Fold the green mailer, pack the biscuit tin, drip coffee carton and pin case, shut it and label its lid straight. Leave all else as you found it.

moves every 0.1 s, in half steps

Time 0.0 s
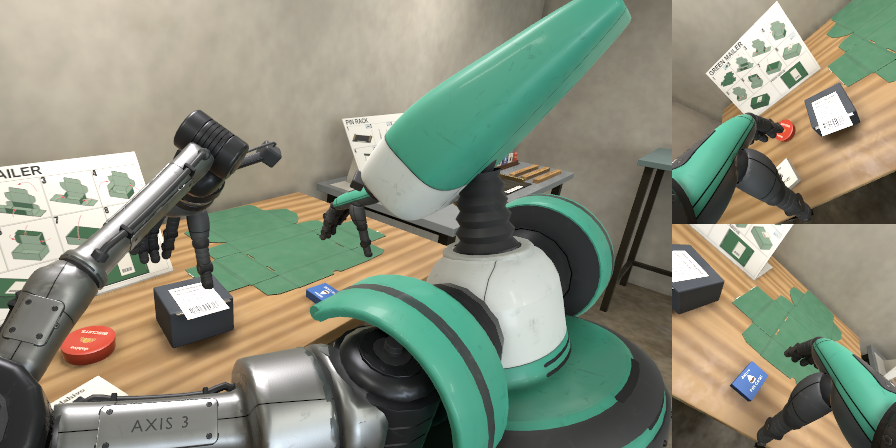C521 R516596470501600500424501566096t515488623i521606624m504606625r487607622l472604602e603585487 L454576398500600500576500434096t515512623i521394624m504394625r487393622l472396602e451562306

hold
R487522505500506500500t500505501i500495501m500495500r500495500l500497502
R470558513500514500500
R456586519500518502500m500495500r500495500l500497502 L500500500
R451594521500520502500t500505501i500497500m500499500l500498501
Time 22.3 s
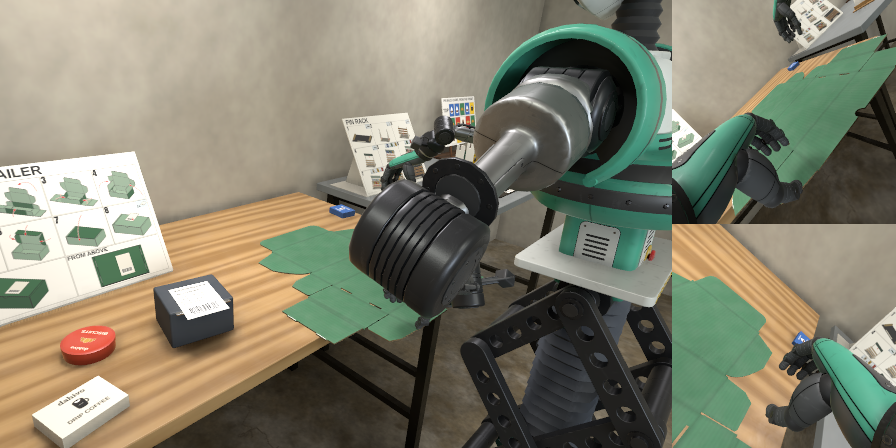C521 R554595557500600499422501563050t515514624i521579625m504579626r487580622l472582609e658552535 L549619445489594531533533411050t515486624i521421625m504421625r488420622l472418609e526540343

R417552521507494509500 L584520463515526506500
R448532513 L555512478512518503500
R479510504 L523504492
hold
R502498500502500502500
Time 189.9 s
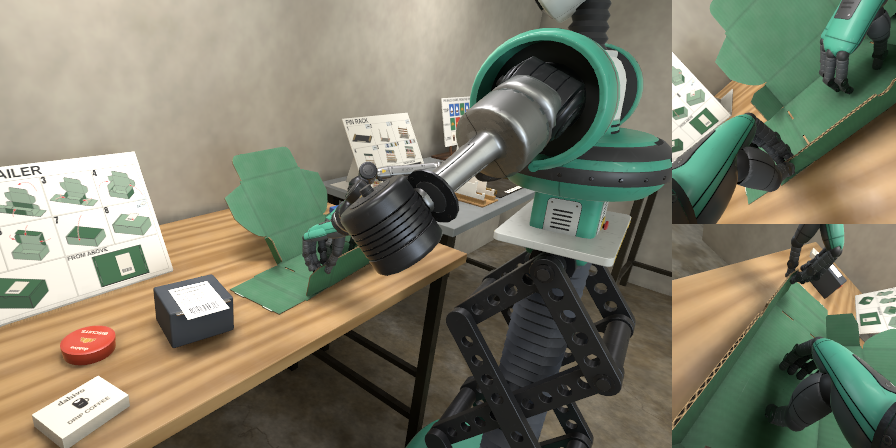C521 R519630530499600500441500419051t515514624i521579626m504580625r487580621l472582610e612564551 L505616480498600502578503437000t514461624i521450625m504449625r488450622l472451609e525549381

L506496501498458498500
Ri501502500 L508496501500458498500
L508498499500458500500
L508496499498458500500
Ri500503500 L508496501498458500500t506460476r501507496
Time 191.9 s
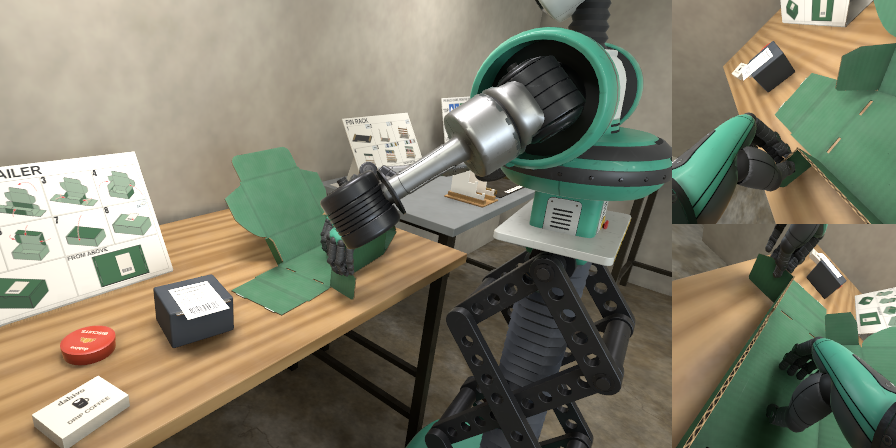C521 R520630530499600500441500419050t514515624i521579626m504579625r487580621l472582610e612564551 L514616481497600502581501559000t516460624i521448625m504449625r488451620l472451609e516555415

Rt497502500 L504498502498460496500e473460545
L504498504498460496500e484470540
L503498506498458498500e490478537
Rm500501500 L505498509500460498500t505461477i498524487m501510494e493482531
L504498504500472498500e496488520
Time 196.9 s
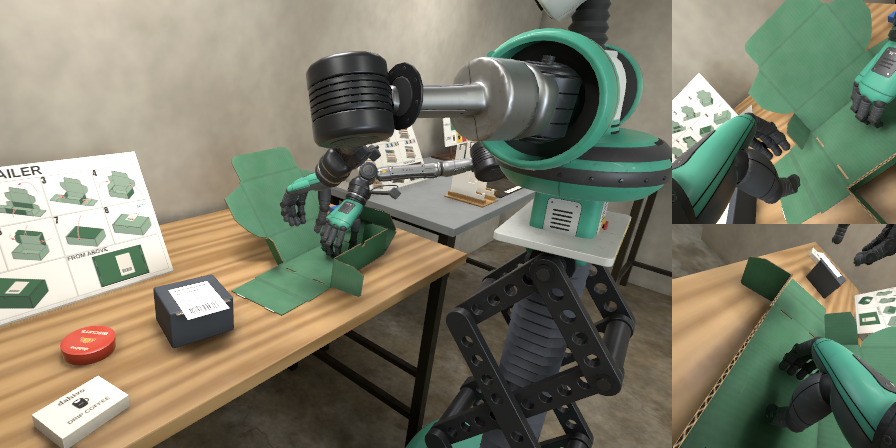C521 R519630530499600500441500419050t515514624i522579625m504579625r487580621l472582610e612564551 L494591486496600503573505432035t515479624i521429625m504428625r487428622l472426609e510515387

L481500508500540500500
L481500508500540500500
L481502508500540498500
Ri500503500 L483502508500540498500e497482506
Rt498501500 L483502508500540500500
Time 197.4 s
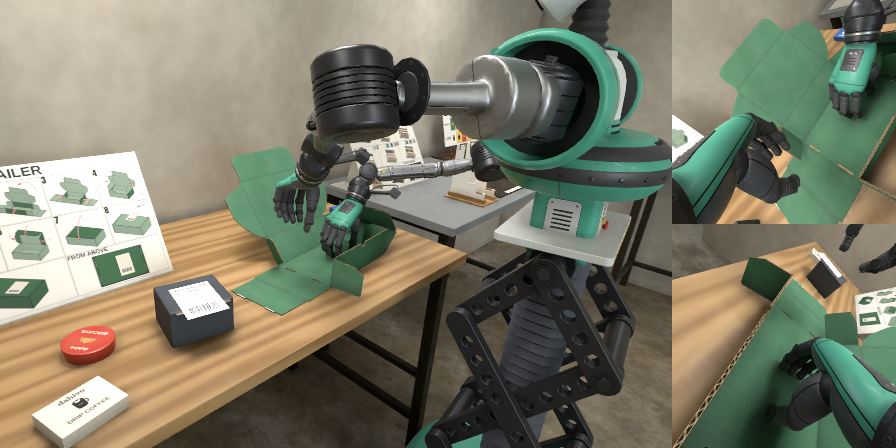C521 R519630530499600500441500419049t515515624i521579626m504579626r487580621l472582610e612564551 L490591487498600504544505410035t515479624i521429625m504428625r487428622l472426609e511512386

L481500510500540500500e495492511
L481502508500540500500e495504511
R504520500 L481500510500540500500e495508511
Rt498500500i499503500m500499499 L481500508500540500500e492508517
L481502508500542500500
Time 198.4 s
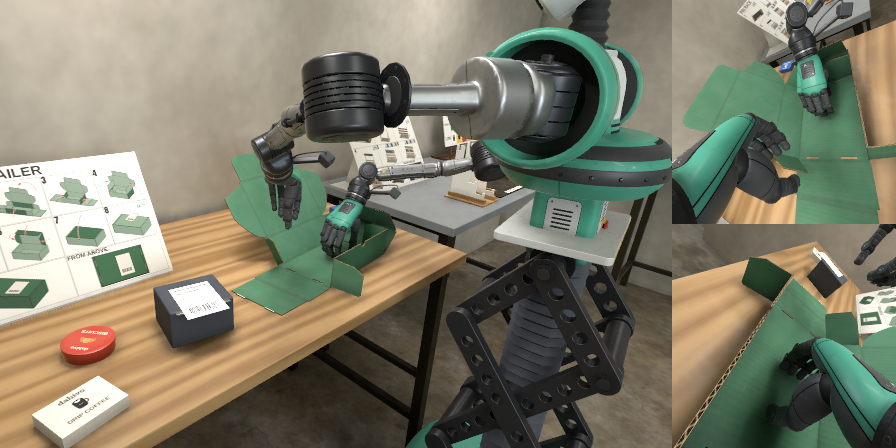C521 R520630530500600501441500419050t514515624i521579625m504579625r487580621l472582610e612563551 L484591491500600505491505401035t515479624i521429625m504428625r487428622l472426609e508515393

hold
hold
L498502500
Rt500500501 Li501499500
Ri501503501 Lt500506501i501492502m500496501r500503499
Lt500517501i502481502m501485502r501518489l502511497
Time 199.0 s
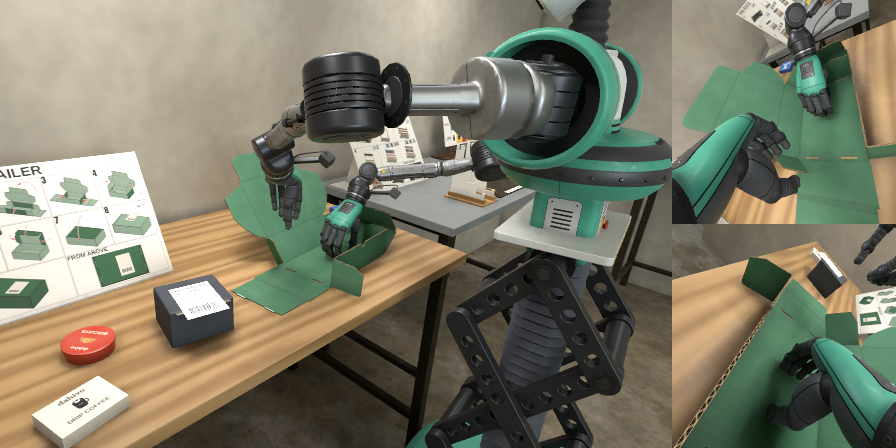C521 R519630530500600501441500419050t515515625i521580625m504579625r487580621l472582610e611563551 L484591491500600505490505401041t515481625i521424626m504426625r487430621l472426609e508515393

Lt500528500i502471500m502474502r502529471l505526485
Lt500528497i502474497m502471499r502528453l507535464
Ri500502500 Lt500519497m502479498r502515459l505524458
Lr501503474
Ll500501486
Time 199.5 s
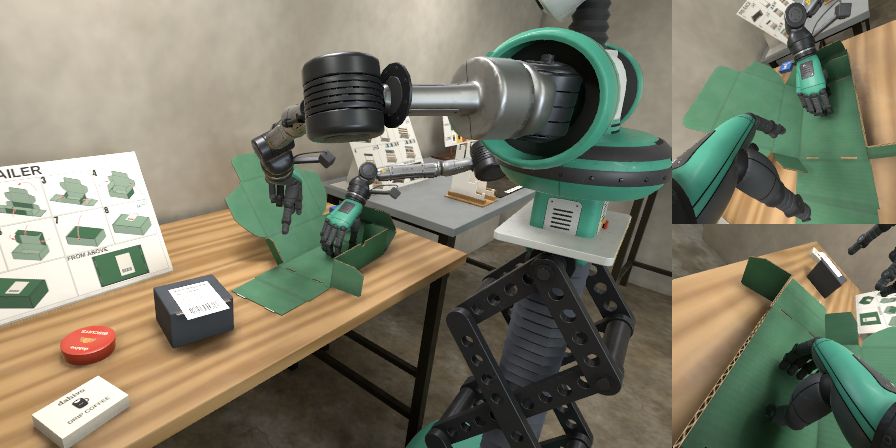C521 R519630530500600501441500419050t515515625i521580626m504580625r487580621l472582610e611563551 L484591491500600505490505401096t515512623i523398625m506394625r490460569l479462565e508515392

Rt500499500 Lr500499496
Lr500500498l501500498
Lt500496501i500502500m500505500l500499496
Ri500501500 Lt500490502i500508500m500510500
Lt500489501i501509499m500512500l500499498
Lt500487501i501506499m500512500
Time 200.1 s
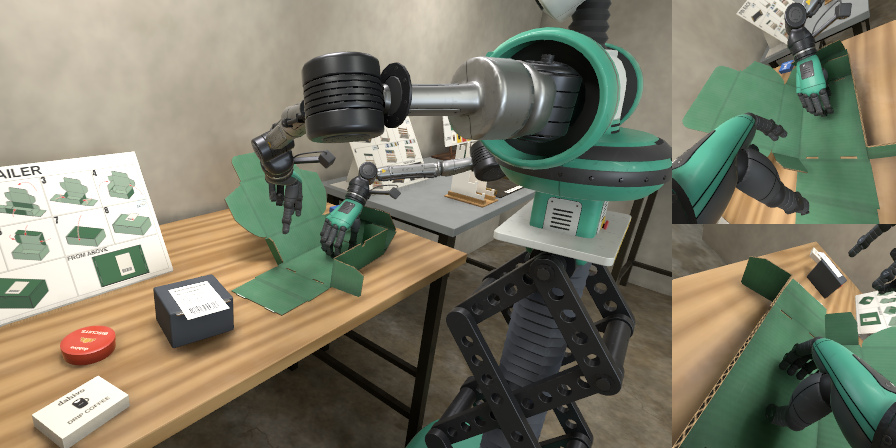C521 R519630530499600501441500419050t515514624i521580625m504579625r487580621l472582610e611563551 L484591491500600505490505401089t515506624i523404627m506401625r490460566l479461560e508515392

Lt500489500i500507499m500512500
Lt500489500i500511500m500512500
Lt500489500i500511500m500511500
Lt500497500i500505500m500505500
Rt500499500i499501500 Lt500497500i500503500m500503500
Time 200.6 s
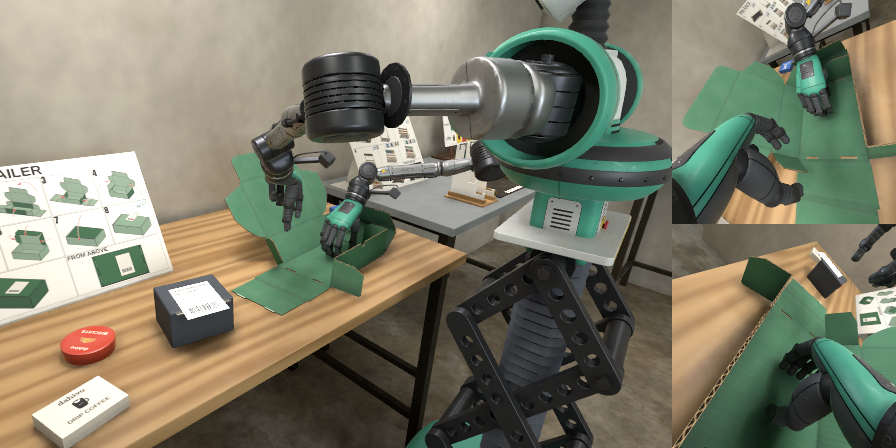C521 R519630530499600501441500419050t515514624i521580625m504579625r487580621l472582610e611563551 L484591491500600505490505401054t515488625i524420625m506420625r490460566l479461560e508515393

Lt500498500i500502500
hold
Lm500502500
Lt501490499i500506499m500506499r500499498l500500498
Lt500499500i500501500m500501500r500499500l500499500
Li500499500m500499500l500499500
Rm500501500 Lr500500501l500500501
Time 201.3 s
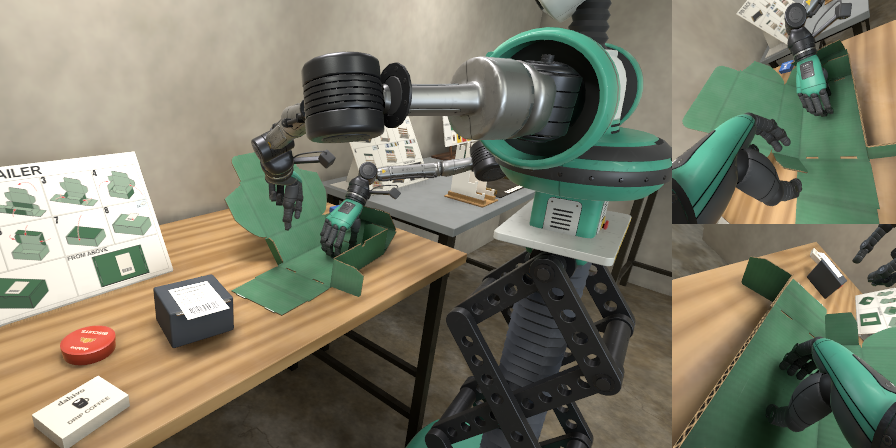C521 R519630530499600501441500419050t515514624i521580625m504579625r487580621l472582610e611563551 L484591491500600505490505401049t515485625i524421625m506421625r490459566l479460559e508515393

hold
Rt501500500
Ri500500501 L493504505500504500500
L484508516500520502500
L477512526498532504500
L475514529498538504500
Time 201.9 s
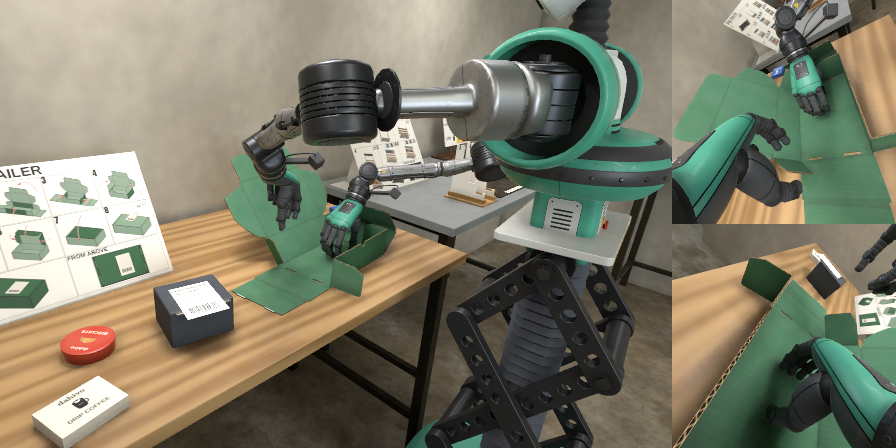C521 R519630530499600500441499419051t515514624i521579626m504580625r487580621l472582610e612564551 L481593494499600504475504403050t515486625i524421625m506421625r490459566l478461560e506517397

Ri500501500 L475514529498538504500
Rm500499500 L475514527498538504500
Rt500501501 L475514527497538506500e490516569
L473518529497540506500e496516574
L475524527500536504500e500520572
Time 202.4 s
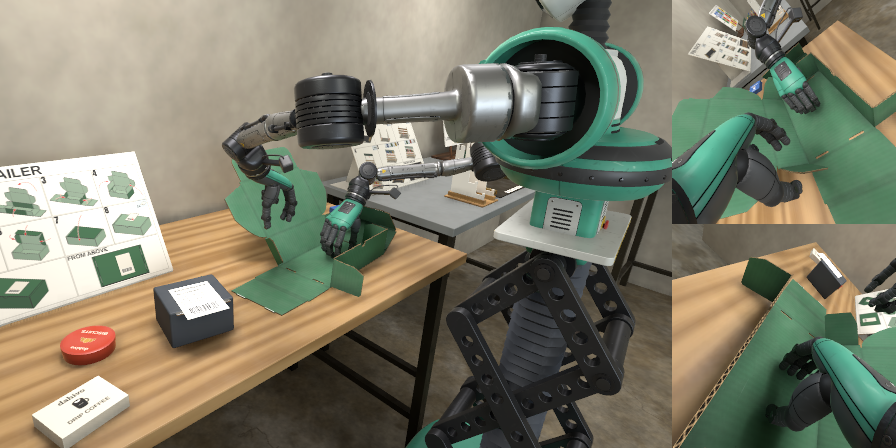C521 R519630530499600500441500419050t515514624i521579626m504579625r487580621l472582610e612563551 L475596500496600503447501415050t515486625i524421625m506421625r490459566l478461560e504522414

L484538520500526502500
L489548513500516502500
L493556505
Rt501501500i500500499 L496558502
L498560502
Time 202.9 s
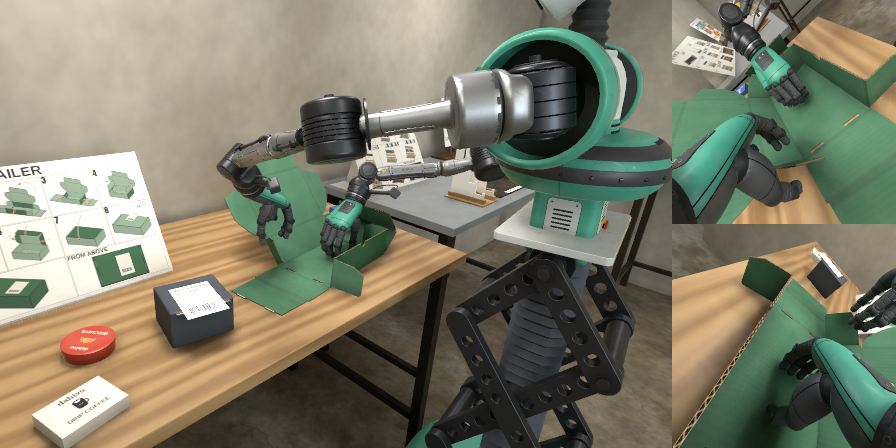C521 R519630530500600501441500419050t515514625i521580625m504579625r487580621l472582610e611563551 L473609503496600503436500423050t515486625i524421625m506421625r490459566l478461560e506530426

L498550502
L500530502
hold
Ri500500501m500501500
hold
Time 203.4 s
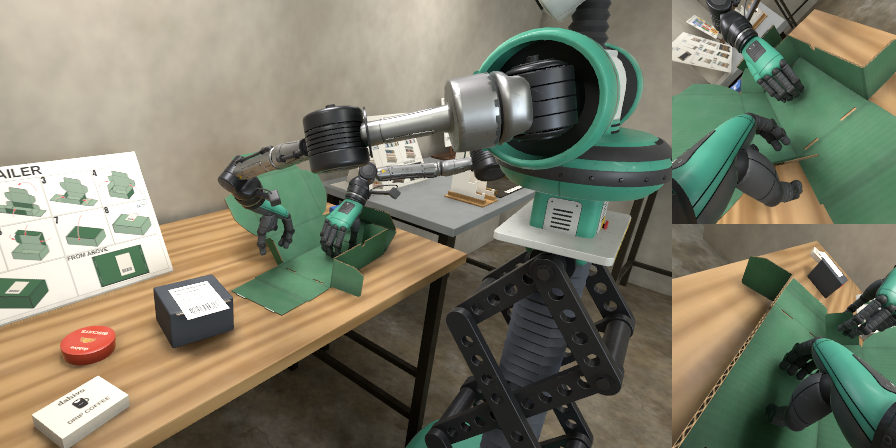C521 R519630530500600501441501419050t515514624i521579625m504579625r487580621l472582610e611563551 L473615503496600503436500423050t515486625i524421625m506421625r490459566l478461560e507534428

hold
hold
L496502504
hold
hold
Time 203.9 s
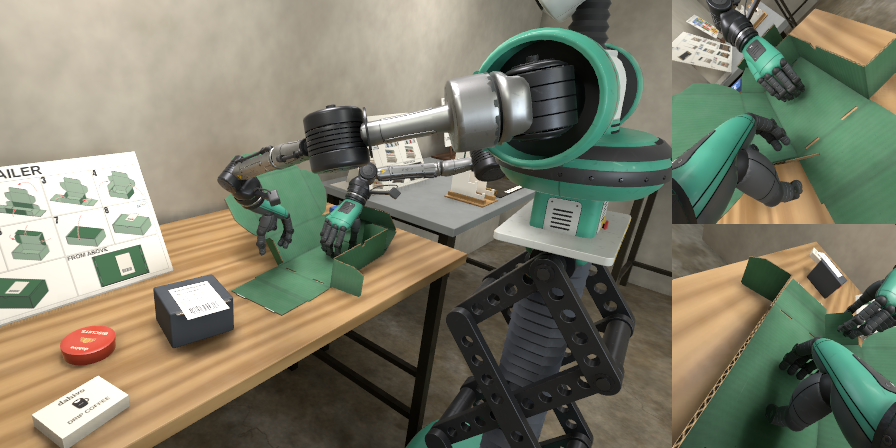C521 R519630530499600501441500419050t515514624i521579625m504580625r487580621l472582610e611563551 L472615503496600503436500423050t515486625i524421625m506421625r490459566l478461560e507534429

hold
L500500502t500495500i500504500m500504500
L502500502t500494500i500505500m500505500
L502500504t500494500i500505500
L502500504t500495500i500505500m500505500
L504500504t500495500i500505500m500505500
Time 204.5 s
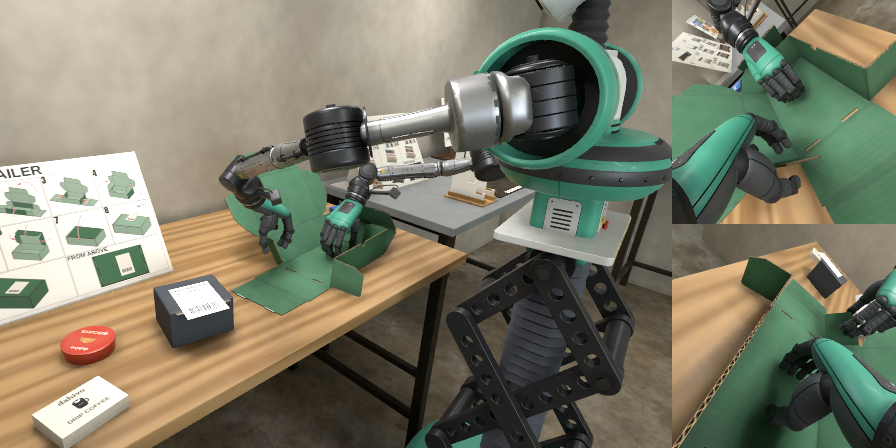C521 R519630530499600501441500419050t515514624i521579625m504580625r487580621l472582610e611563551 L473614503495600503436500423039t515480625i524426625m506426625r490459566l478461560e507534429

L504500504t500495500i500505500
L502500504t500495500i500505500m500505500
L502500504t500495499i500505500m500505500
L502500504t500495499i500505500
L502500502t500495500i500505500m500505500
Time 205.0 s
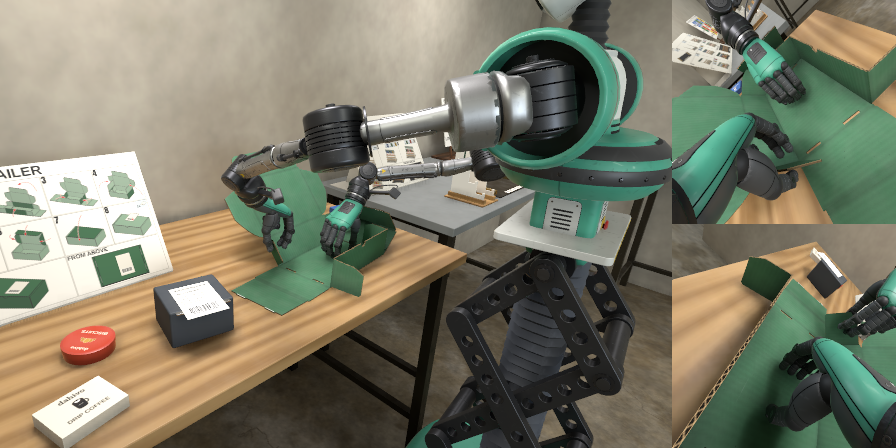C521 R519630530499600501441500419050t515514624i521579625m504580625r487580621l472582610e611563551 L474614504495600503436500423022t515472624i524435625m506434625r490459566l478461560e507534428

L502500502i500505500m500505500
L504500504t500497500i500505500m500505500e498490502
L504500504t500495500i500505500m500505500e498492502
L504500504t500495500i500505500m500505500
L502500504t500495500i500505500m500505500
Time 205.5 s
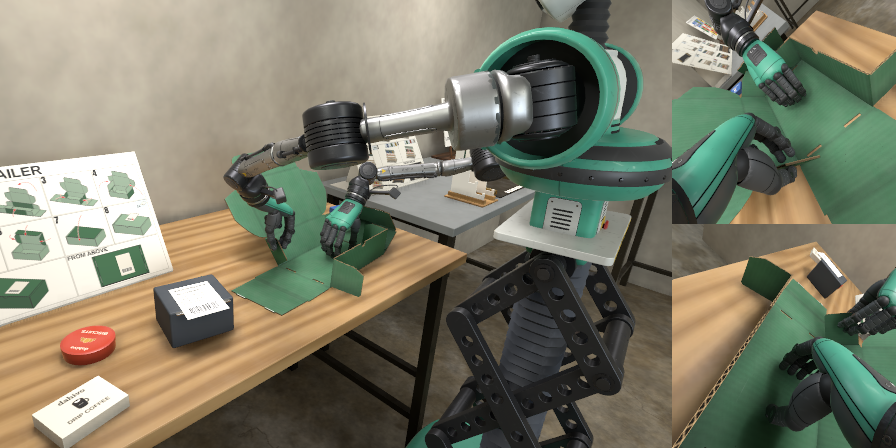C521 R519630530499600501441500419050t515514624i521579625m504580625r487580621l472582610e611563551 L475614505495600503436500423011t515467625i524441626m506441625r490459566l478461560e506532428

L504500502t500495500i500506500m500505500
L512504499t500495500i500506500m500505500
Rt500501500 L523508494t500495500i500505500m500505500
L529514491t501492497i499504498m500503498
L529516491500500500500t503476489i497510495m499510494r500500498l501500498
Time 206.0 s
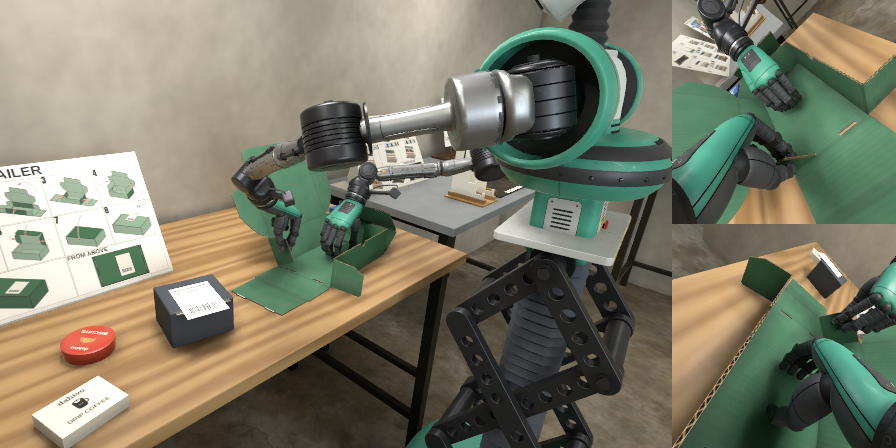C521 R519630530499600500441500419050t515514624i521579625m504580625r487580621l472582610e611563551 L480615504495600503436499423000t515462625i524448625m506447625r490459566l478461560e506532424

L527520491502500502500t506462478i495517490m498516489r500500497
L525520491504500504500t507460476i495519490m498518489l501500497
L523524490505500507500i495520489r500500497l501500497
L519526490507500509500r500500497
L515530492509500513500t506462477i495521489l500500498
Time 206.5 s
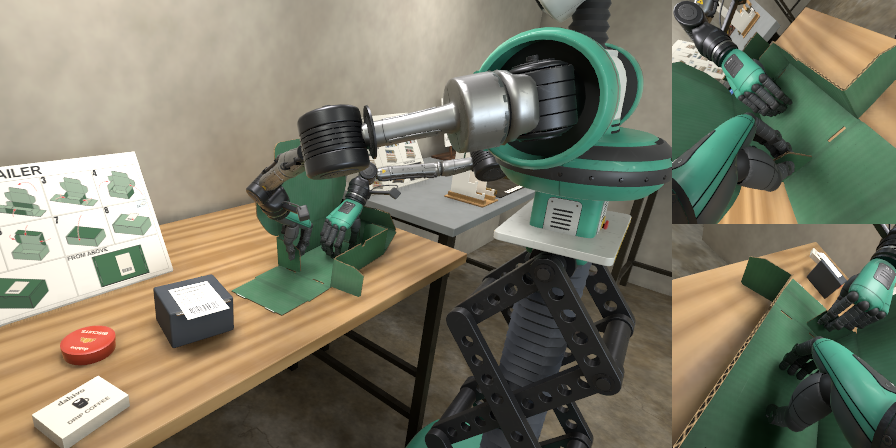C521 R519630530499600500441500419050t515514624i521579625m504580625r487580621l472582610e611563551 L486620502488599509436499423000t515460623i523448625m506448623r490460561l479461556e506533417

L511530493510500517500m498516491r500500497l500500498e501502474
L504524496507500511500
Rt501501501 Lm498516492r500500497l500499498
hold
Ri501500500 L496516500498500498500
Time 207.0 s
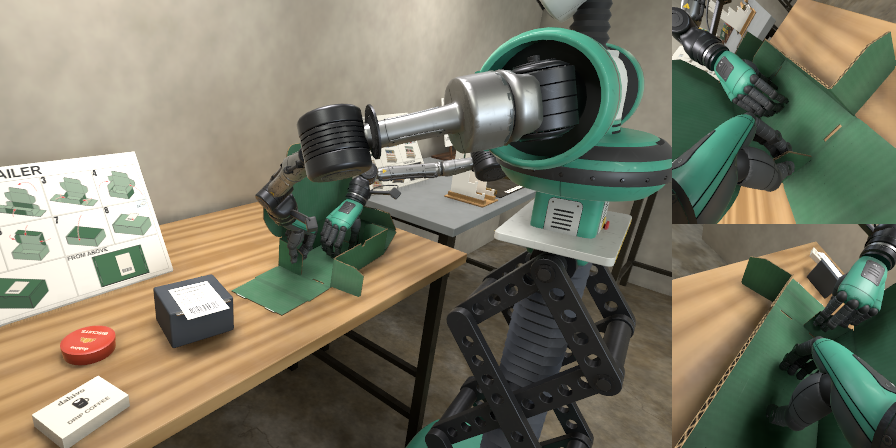C521 R519630530499600501441500419050t514515625i521579625m504580625r487580621l472582610e611564551 L487621502481597514436498423000t515460623i523448625m506449623r491460558l479460553e506532413

Lr499499498l500499498
R504514502 L496518500
R504510502 L496522500
R502504502t502500500 Lt506462476i495521489m498517490r500498499l500499499
R502492500
R502454500t503498500
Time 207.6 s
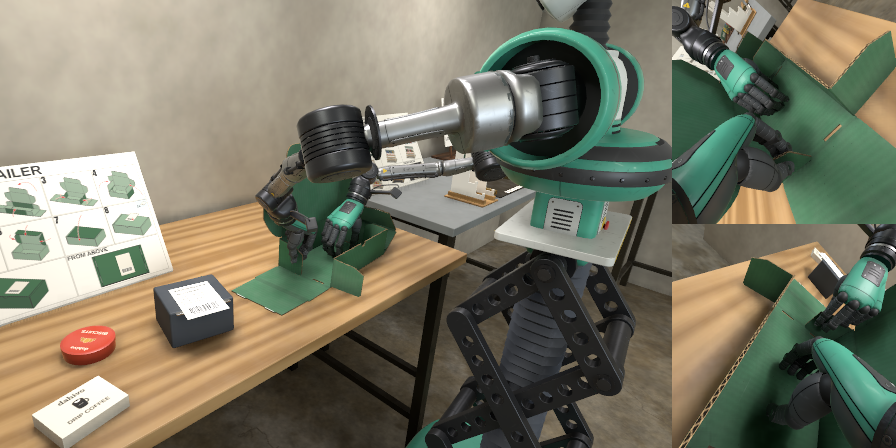C521 R520629530500600501441501419049t515515625i521579625m504580625r487580621l472582610e612564551 L487621502481597514436499423000t515460623i523448625m506449622r490458556l478458551e506533412

R502414500t500499500
R502390498
R506392501498500500500
R514408520489502507500
R526430539480504514500
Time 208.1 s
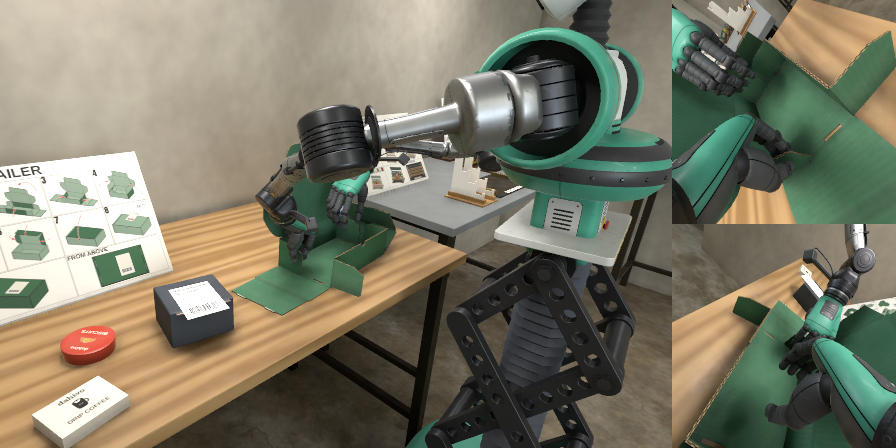C521 R522604531497600499441497420050t516515625i521579625m504580625r487580621l472582610e617558559 L487621502481597514436499423000t515460623i523448625m506449622r490457556l478458551e506532413

R534462556472506519500
R537484564469506523500
R539498567467506525500
R539502567469506525500
R537504566469506525500
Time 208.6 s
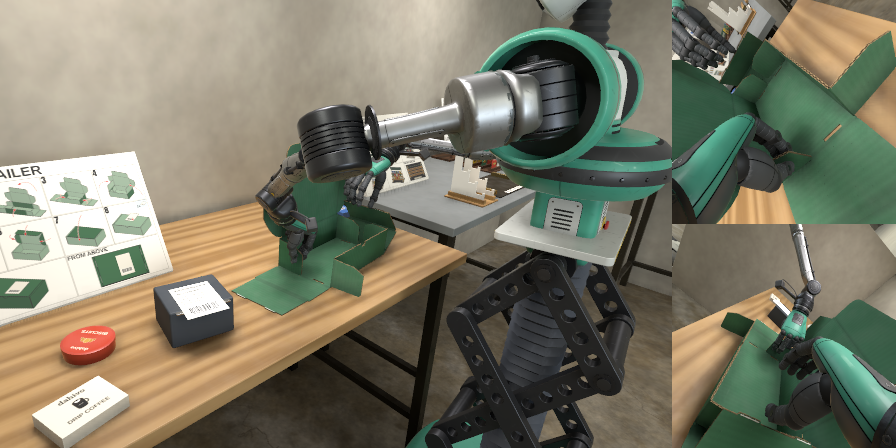C521 R531598543478595477440469426050t516514625i521579625m504580625r487580621l472582610e636561563 L487621502481597514436499423000t515460623i523448625m506449622r490457556l478458551e506533412

R537504566469506525500
R537506566467506525500
R539506567469508523500
R537506564469508525500
R536506560471506523500
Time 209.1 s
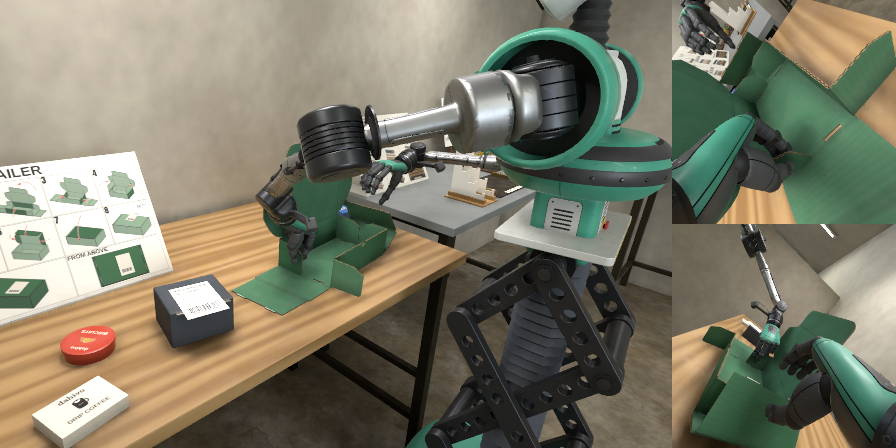C521 R542598560455577454448436444050t516515625i521579625m504580625r487580621l472582610e644565559 L487621502481597514436499423000t515460623i523448625m506449622r490457556l478458551e506532412

R520506540480504514500
hold
R496504502498500500500
R496502500
Rt499497499i500503500m500502500r500503500l500503500
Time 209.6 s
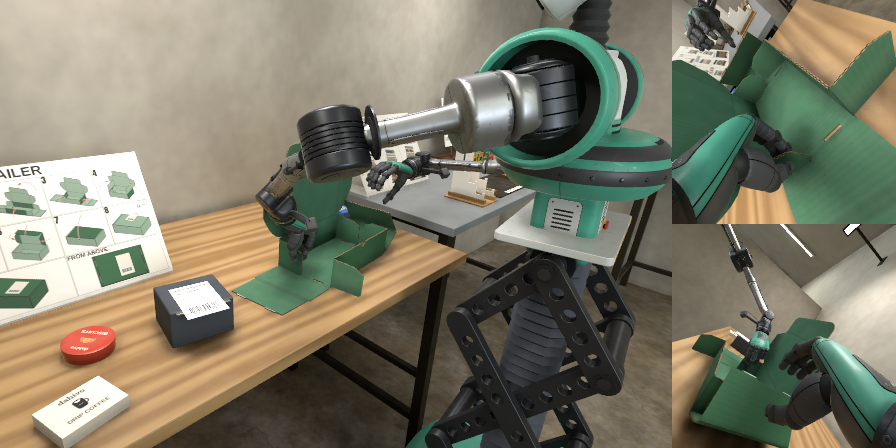C521 R545598564449569449451428451050t516515625i521579625m504580625r487580621l472582610e644566558 L487621502481597514436499423000t515460623i523448625m506449622r490457556l478458551e506532412

R496506502t499491499i500508500m500508500r500509500l500509499
R494510501t499486500i500514500m500513500r500514500l501510498
R492512499t500483500i499516500m500517500r500515500l501512497
R492512499t500482499i499514500m500518500r500516500l500512495
R492512499t501486498i500510499m500514500r500514500l500510496
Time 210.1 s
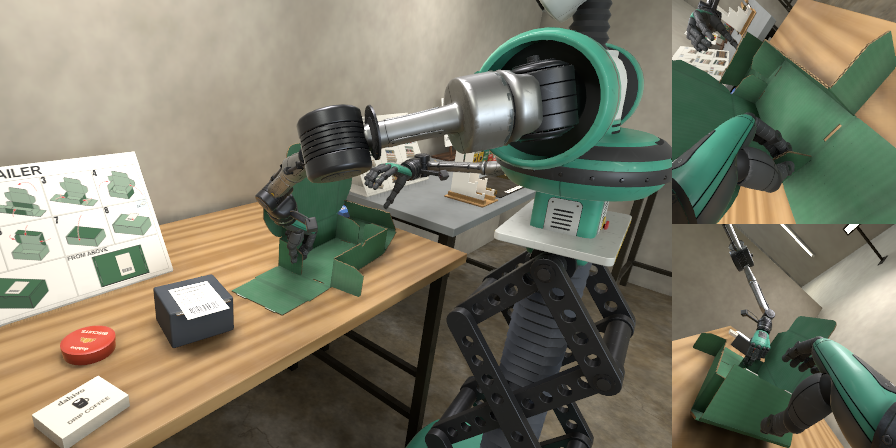C521 R544599564449569449451428451082t515498625i521595626m504595625r487595622l473594607e643566558 L487621502481597514436499423000t515460623i523448625m506449622r490457556l478458551e506532412

R492512499i500508499l499508496
R492512499
R494510497t500499500
R494510497
R492512499
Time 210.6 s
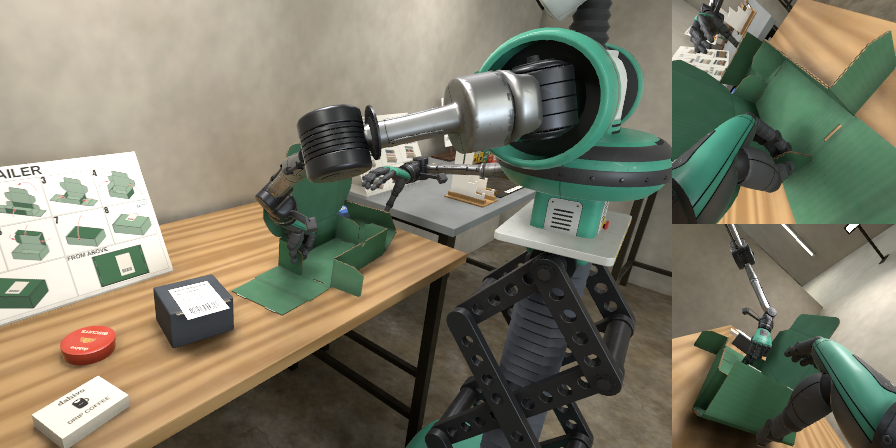C521 R544602563449569449451428451096t515487623i521606624m504606625r487607622l472604602e642567557 L487621502481597514436499423000t515460623i523448625m506449622r490457556l478458551e506532412

R492512499
R492510499
R494512499
R494512499
R494510499
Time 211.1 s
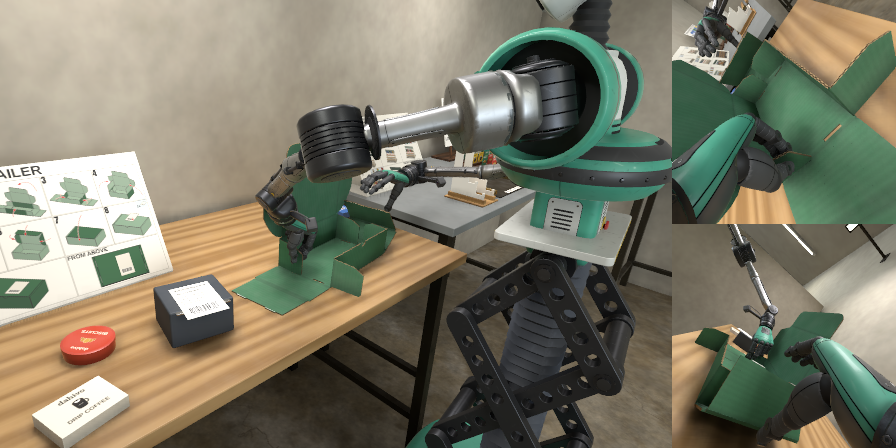C521 R543605562449569449451428451096t515488623i521606624m504606625r487607622l472604602e640567557 L487621502481597514436499423000t515460623i523448625m506449622r490457556l478458551e506532412

R492512499
R489522493
R485532486
R482536482
R482534482
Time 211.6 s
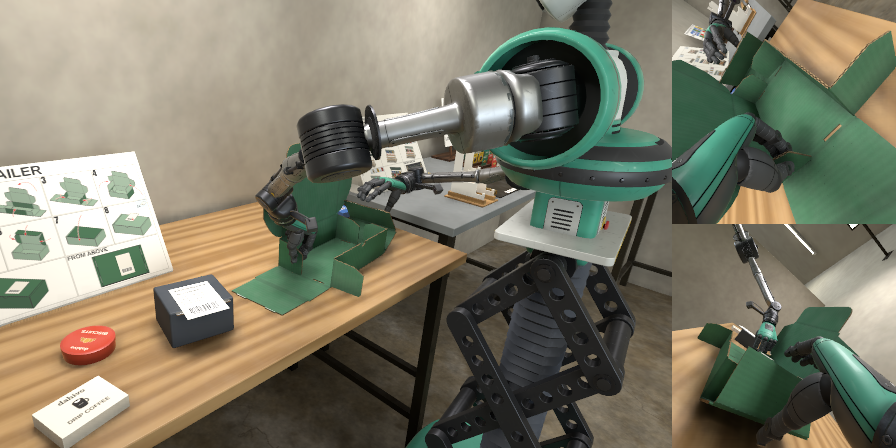C521 R540610559449569449451428451096t515488623i521606624m504606625r487607622l472604602e637569555 L487621502481597514436499423000t515460623i523448625m506449622r490457556l478458551e506532412

R482528482
R482520482
R482510480502498498500
R484498480505496494500
R482486478507494493500e500500498
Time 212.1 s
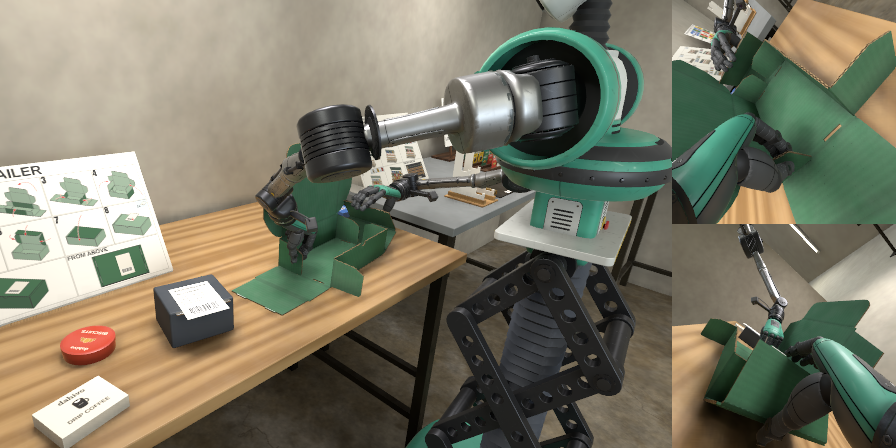C521 R537614554451570449451429449096t515487623i521606624m504606625r487607622l472604602e634570553 L487621502481597514436499423000t515460623i523448625m506449622r490457556l478458551e506532412

R482480478509494491500
R482480476511492491500
R482482476511492489500t500501500
R481486474511492489500
R481490474511492489500
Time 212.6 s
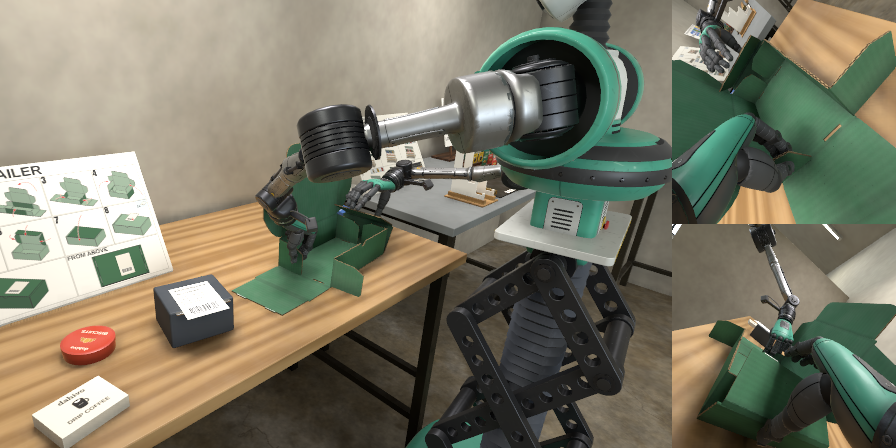C521 R533609548460579453449439440096t515487623i521606624m504606625r487607622l472604602e634568555 L487621502481597514436499423000t515460623i523448625m506449622r490457556l478458551e506532413

R486494484509496493500
R492498495
hold
Rt500502501
hold
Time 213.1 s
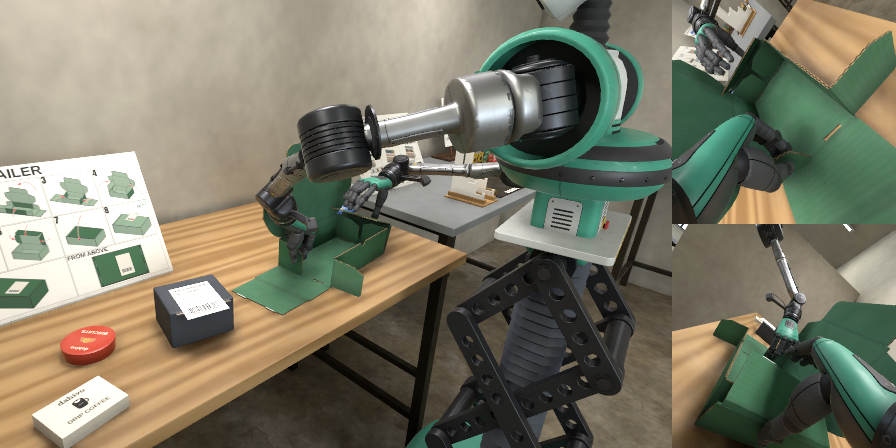C521 R532609546464582456449443436096t515487623i521606624m504606625r487607622l472604602e633568556 L487621502481597514436499423000t515460623i523448625m506449622r490457556l478458551e506532413

hold
R494502501
R492504501
hold
hold
hold
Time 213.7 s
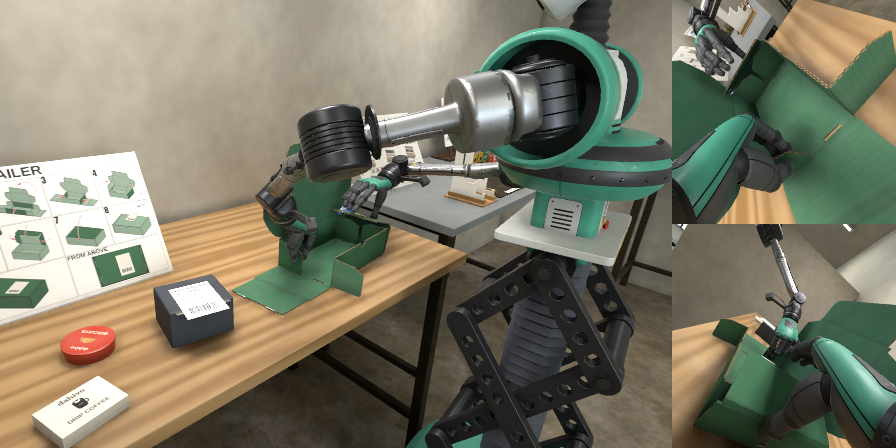C521 R531609546464582456449443436096t515487623i521606624m504606625r487607622l472604602e633568556 L487621502481597514436499423000t515460623i523448625m506449622r490457556l478458551e506532413

R496504500502498498500t500501500i500490501m500494500r500494500l500496502
R496504500502496496500i500485501m500489500r500489500l500492504
R496506500504496496500i500485501m500488500r500488500l500490505
R496506500504498496500i500488500m500488500r500489500l500490504
R496506502505498494500i500488500m500488500r500488500l500488502
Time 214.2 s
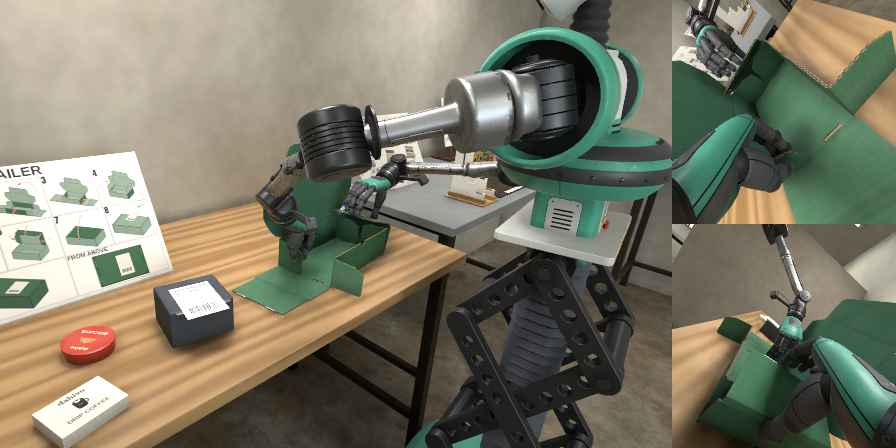C521 R531610545467584457449446433086t515488623i521587625m504592625r487592622l472591609e632567556 L487621502481597514436499423000t515460623i523448625m506449622r490457556l478458551e506532413

R496506502505498494500m500488500r500488500l500489501
R496506500504498496500i500495500m500490500r500489500l500495500
R496506500506498497500i500501500m500495500r500495500l500499500
R496506500506498497500t500515504i500496500m500499500r500495500l500497500
R496506500504498496500t501535504i500487498m500496499
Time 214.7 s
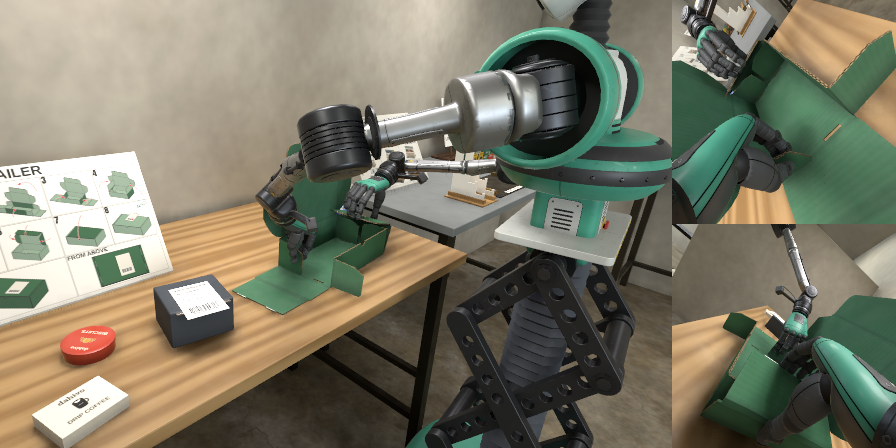C521 R531611545470587461448451430078t515489623i521582625m504583625r487580622l473581609e631566557 L487621502481597514436499423000t515460623i523448625m506449622r490457556l478458551e506532413

R496506500505498494500t502551501i500478496m500491498
R496508500505498494500t502551496i499477495m500489497r500494499
R494506497504498496500t502539491i499484496m500489498r500494499l500499500
R494506495504498496500t503535484i499481496m501481498l500494500
R492504495504498496500t501521490i500482497m500482499r500497500l500488500
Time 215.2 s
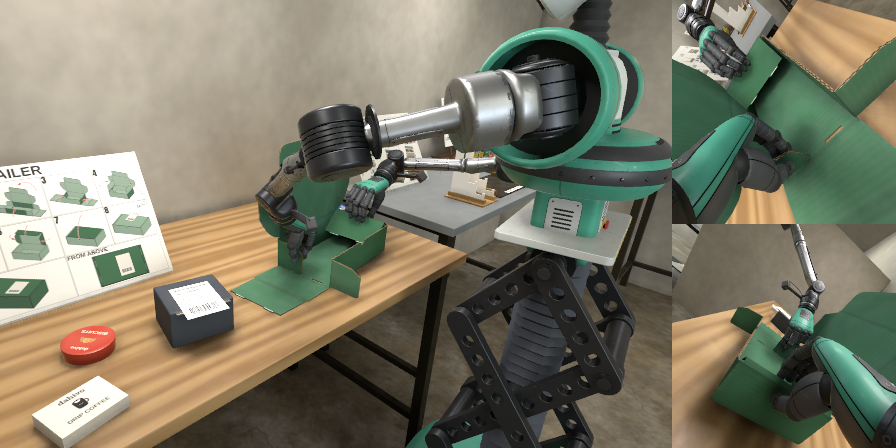C521 R532612546475590465447457427013t517533623i520560623m504562623r487573621l472576609e630565558 L486621502481597514437498423000t515460623i523448625m506449622r490457556l478458551e506532413

R492504495504498496500t500509496i500486498m500489500l500484500 L498522498
R491504493504498496500t499497500i501493499m500498501l500484500
R492506495504498496500t498494502i500498500m500503502
R492504497504498498500t498494501i501500500
R494504497504498496500t498496501i500502501
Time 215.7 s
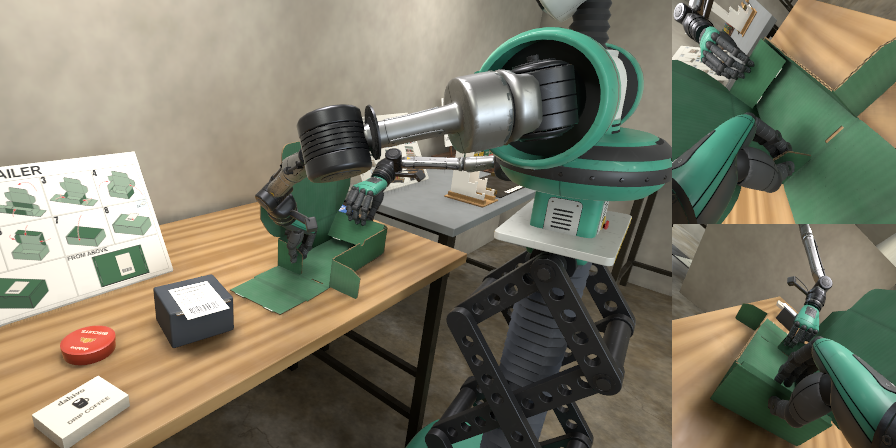C521 R532613545478592468448461424019t516523624i521554624m504559625r488571621l472558609e629564558 L486621502481597514436499423000t515460623i523448625m506449622r490457556l478458551e506533413

R495504493513498491500t499502500i500499501m500497500l500498500
R495506491522500484500t499503500r500501500l500495500
R495512493524500484500i500515501m500511501r500499501l500513500
R495518493520500486500t500498500i500520501m500518501r500505501l499519500
R496516496511500491500t500493500i500523500r500508500l500523500
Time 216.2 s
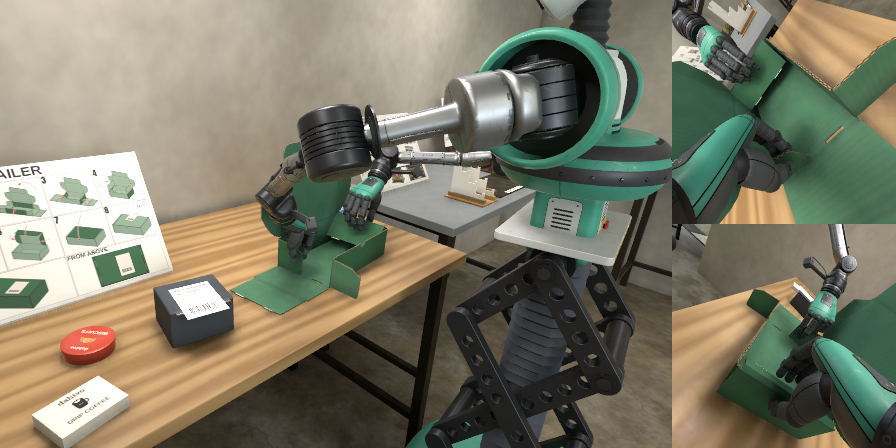C521 R532616544489598484445481419035t514520624i521569626m504570626r487574622l472570610e628562560 L486621502481597514436499423000t515460623i523448625m506449622r490457556l478458551e506532413

Rt501491500i500514500m500512500r500508500
Rl501508499
Rt500498500 L498502502500500500500
hold
Rl500501500
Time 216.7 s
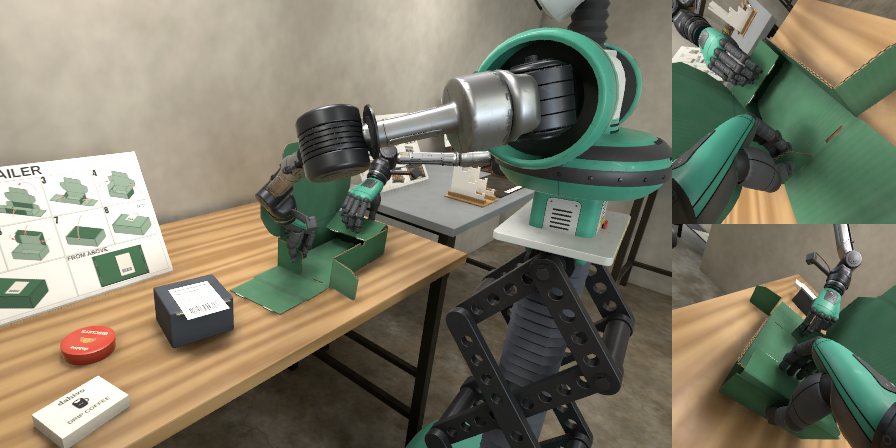C521 R532616544490598485445481419052t515512625i521579626m504579626r487580622l472581609e627562560 L486621502481597514436499423000t515460623i523448625m506449623r490457556l478458551e506532412

Rt500502500
hold
Rt500503500
R500508498504500496500
R500520498511500493500t500503500
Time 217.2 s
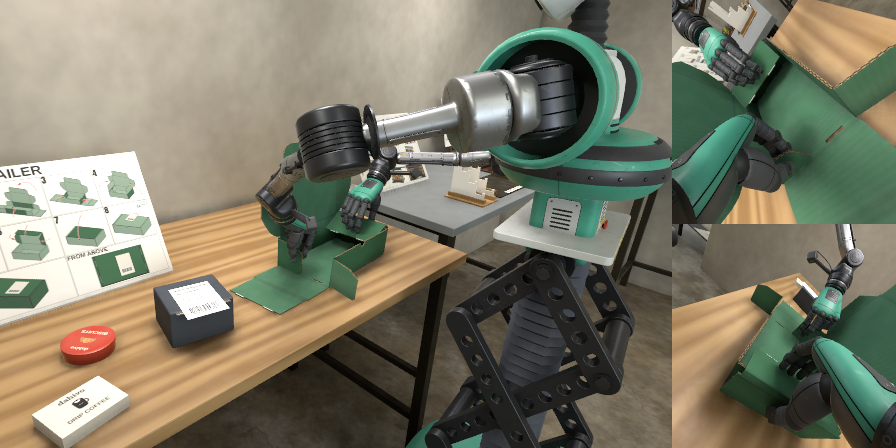C521 R532617544491599487444484418050t515514625i521579626m504579626r487580622l472582609e627561560 L486621502480597514436499423000t515460623i523448625m506449623r490457556l478458551e506532412

R502528502513500491500
R503530506511500493500
R507530511509500493500t500499500
R508528515509500495500
R507520513
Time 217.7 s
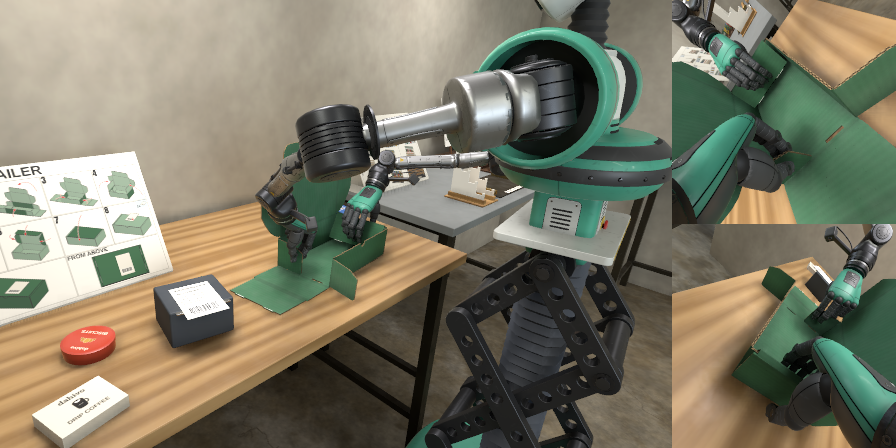C521 R533624546496600494444493417050t515515625i521580626m504579625r487580622l472582609e626561560 L486621502480597514436499423000t515460623i523448625m506449623r490457556l478458551e506532412

R503510506502500498500i500499500m500500499
hold
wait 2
Rm500500501
R500500500
R502498498
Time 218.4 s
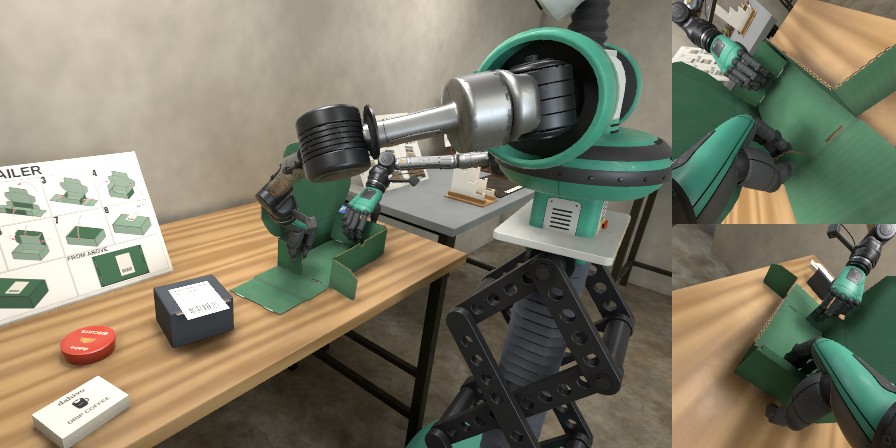C521 R534625547497600495444495417050t515514625i521580626m504580625r487580622l472582609e626561560 L486621502481597514436499423000t515460623i523448625m506449623r490457556l478458551e506532412

hold
R500500500
hold
Rt500501500m500498500r500499500l500498500
R502502502t500505500m500494500r500495500l500494500 L500508500
R502502504m500499500 L500512498
